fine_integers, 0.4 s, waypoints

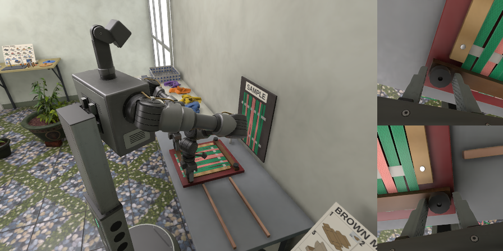R 302 -201 52, 0 0 -100, -33 -95 0, 41. L 426 66 52, 0 0 -100, -32 -95 0, 42. Base. Camera -292 -871 908, 57 64 -51, 74 -68 -3
30157,-20080,5198,-30941,5175,-54,4142,42591,6598,5245,30981,-5165,-67,4206,0,0,0

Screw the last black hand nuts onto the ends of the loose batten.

30168,-20124,5118,-31365,-1175,-14,2242,42665,6629,5205,31381,1383,-70,2206,23,0,-1
